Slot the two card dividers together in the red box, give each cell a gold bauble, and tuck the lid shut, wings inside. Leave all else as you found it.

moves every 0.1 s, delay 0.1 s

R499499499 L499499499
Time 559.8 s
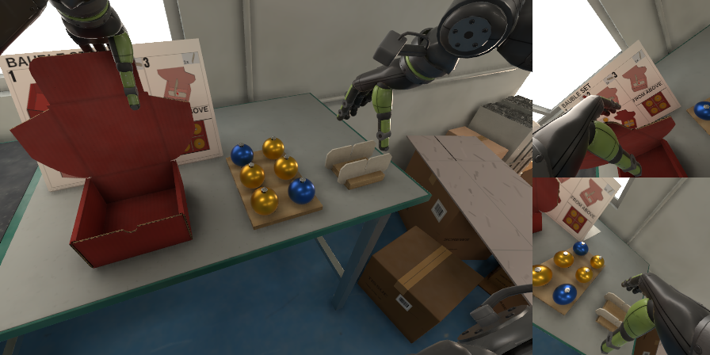C542 R543562352500600500461500592096t515488623i521606624m504606625r487607622l472604602e612524283 L439544357500600500538500408096t515512623i521394624m504394625r487393622l472396602e410533279

R499496499 L499497499
R500491499e501493500 L500491498e501492500
R500484498e501486500 L500483498e500484500
R499477498e500480500 L499477498e501478500
R499474499e499478500 L499475499e503478500
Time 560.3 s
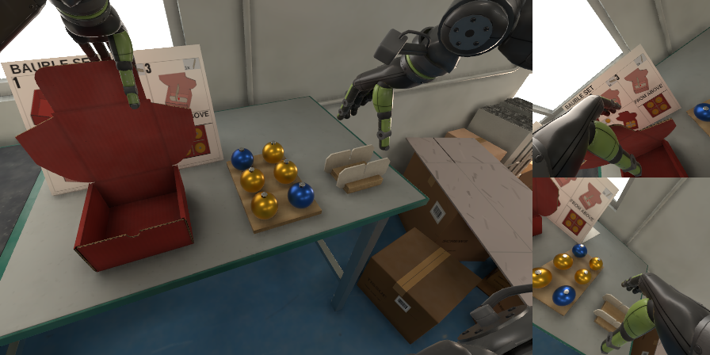C542 R543562352500600500461500592096t515488623i521606624m504606625r487607622l472604602e612525282 L439544357500600500538500408096t515512623i521394624m504394625r487393622l472396602e410533279

R499475499e499479500 L499475499e503478501
R500478499e500481500 L500478499e501480500
R500480499e501481500 L500480498e500481500
R499479499e501481500 L500479498e500480500
R499478498e500480500 L499478499e500479500
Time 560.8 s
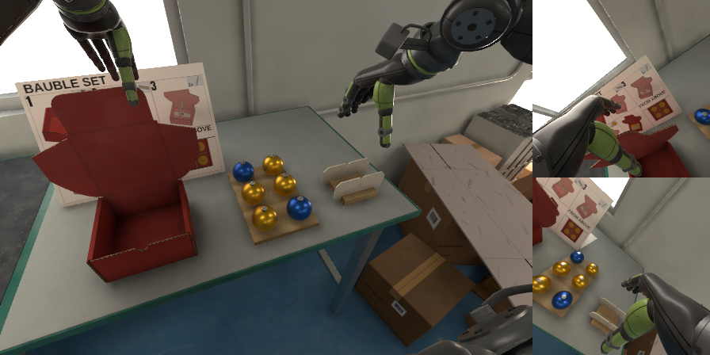C542 R543560352500600500461500592096t515488623i521606624m504606625r487607622l472604602e612524282 L440543357500600500538500408096t515512623i521394624m504394625r487393622l472396602e410533279

R500477498e500480500 L499478499e501479500
R500479498e500481500 L499479498e500480500
R499483499e501483501 L500483498e499483500
R499489499e501488501 L499490498e498488501
L499496499
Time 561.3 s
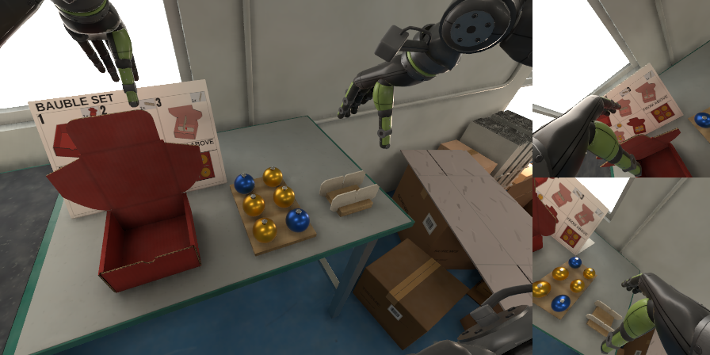C542 R543561352500600500461500592096t515488623i521606624m504606625r487607622l472604602e612525282 L440544357500600500538500408096t515512623i521394624m504394625r487393622l472396602e410533278

hold
hold
hold
hold
hold
Li501500500r500507501l500501501
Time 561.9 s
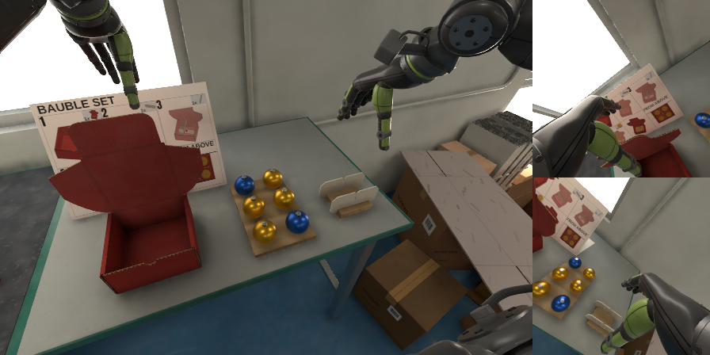C542 R543562352500600500461500592096t515488623i521606624m504606625r487607622l472604602e612524282 L439544357500600500538500408096t515512623i521394624m504394625r487393622l472396602e410532278

Li502500500m501500500r500533498l501518507
Lm502500500r502561474l505549500
Li502500500r502555453l507563474
Lr504531452l505544454
Lr502506472l504516459
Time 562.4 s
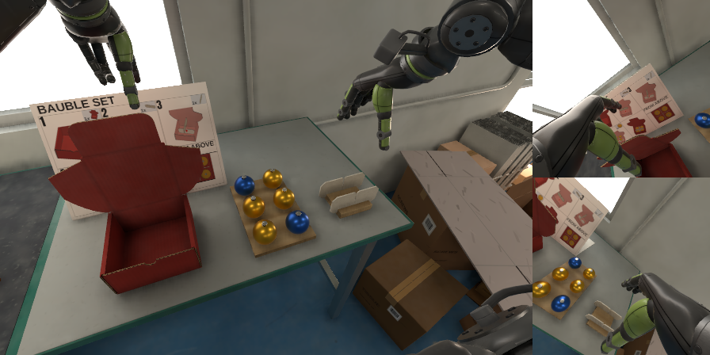C542 R543562352500600500461500592096t515488623i521606624m504606625r487607622l472604602e612524282 L439544357500600500538500408096t515512623i523395624m506394625r490457587l477456592e410532278

Lr500501491l500499481
Lr500500494l501499493
hold
Ri501500500r500494501l500499500
Ri502500500m501500500r500467498l502482507
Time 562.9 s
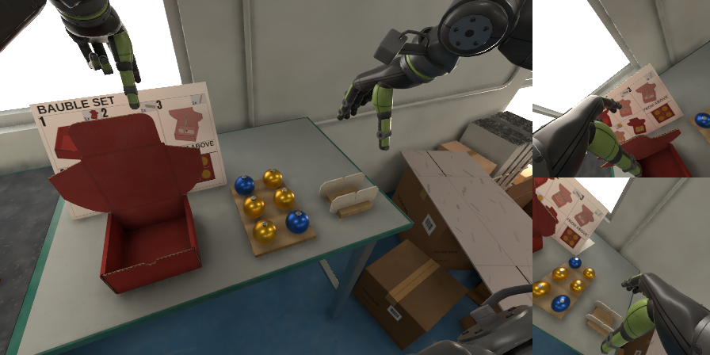C542 R543562352500600500461500592096t515488623i521606624m504606625r487607622l472604602e612524282 L439544357500600500538500408096t515512623i524395624m506394625r490460567l479461560e410532278

Rm502500500r502438474l505451500
Ri502500500m502500500r502444453l507437475
Rr503469452l505456455
Rl503483458
Rl500499479
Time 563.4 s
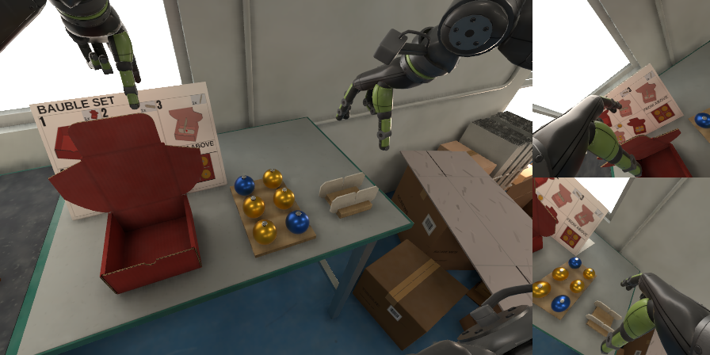C542 R543562352500600500461500592096t515488623i524605624m506606625r490540575l478538573e612524282 L439544357500600500538500408096t515512623i524395624m506394625r490460566l479461560e410532278

Rl501500496
Rr501500498l501500498 B498503499
B493513496
Rr500500498l500501498 B486527491
Rr500500498 B480539487
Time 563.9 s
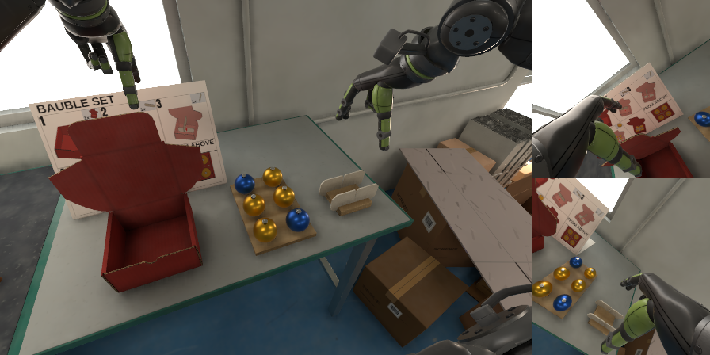C542 R543562351500600500461500592096t515488623i524605624m506606625r490540569l479538560e611524282 L439544357499600500538500408096t515512623i524395624m506394625r490460566l479461560e409532277

R495495493 B477545485
Rr500500498 B478543486
B482536488
B489523492
hold
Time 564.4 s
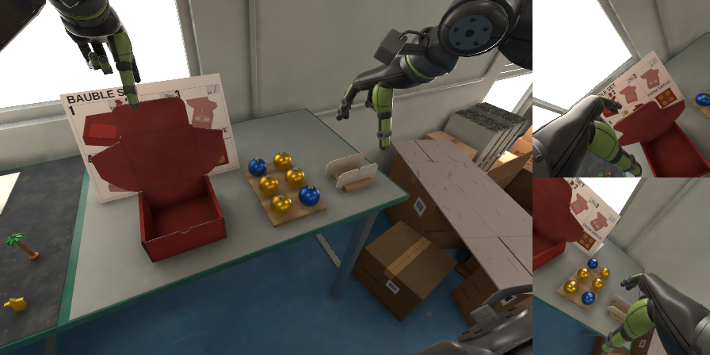C542 R544561353501600501461499592096t515488623i524605624m506606625r490540566l479539560e614524286 L440544358500600501538501408096t515512623i524395624m506394625r490460566l479461560e412533281

hold
Rr500501500
hold
hold
hold
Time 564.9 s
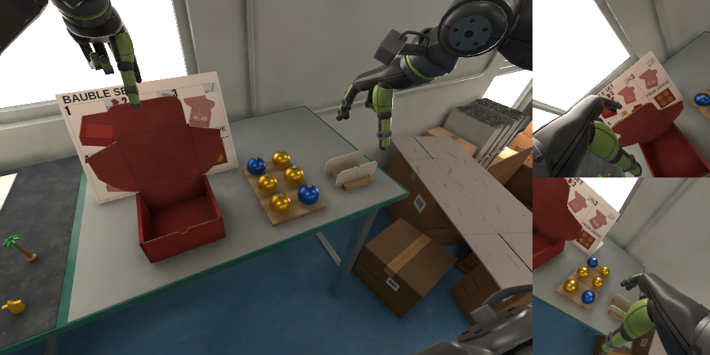C542 R543562352500600500461500592096t515488623i524605624m506606625r490540566l479539560e612524282 L439544357500600500538500408096t515512623i524395624m506394625r490460566l479461560e409532278

hold
hold
hold
hold
Rt500508501i500489501m500492500 L495501487501499496500t500492501i500511501m500508500
